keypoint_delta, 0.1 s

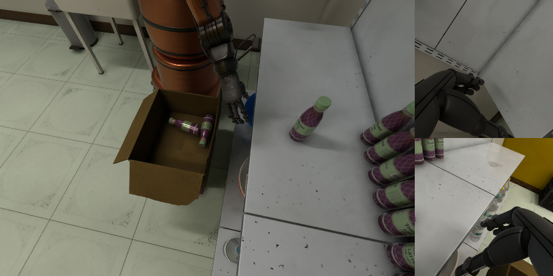R 112 449 356, 51 86 -2, -15 7 -99, 70, tips 13 -2 106, 17 79 107, 3 84 105, -11 85 102. L 288 301 893, 0 100 0, -98 0 20, 81, tips 13 10 103, 18 -89 104, 3 -89 105, -11 -90 102. Camera 1191, 0 87 49, 100 0 0

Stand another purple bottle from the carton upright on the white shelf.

R456516513497500502493507512t500500500i500504499m500498500r500500500 L500500500
